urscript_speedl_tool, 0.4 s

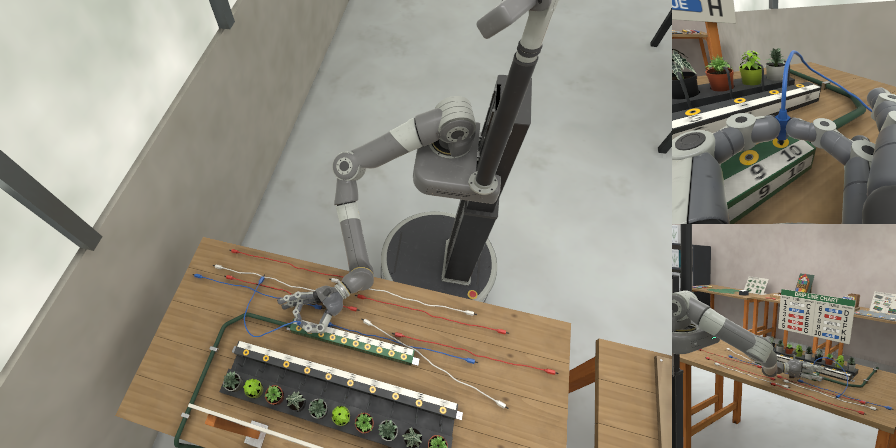R -267 1473 459, -81 6 -59, -59 0 81, 5, tips 0 -16 158, 30 95 176, 0 12 160, -30 95 177. Base. Camera 1547, -8 86 50, 100 9 0

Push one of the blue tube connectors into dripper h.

speedl(in_tool([-0.006, -0.001, 0.000, 0.00, 0.00, 0.00]), a=5)
rq_move(255)
set_thumb([0.000, 0.000, 0.000])
set_index([0.000, 0.000, 0.000])
set_middle([0.000, 0.000, 0.000])
set_ring([0.000, 0.000, 0.000])
set_base([0.000, 0.000, 0.000])
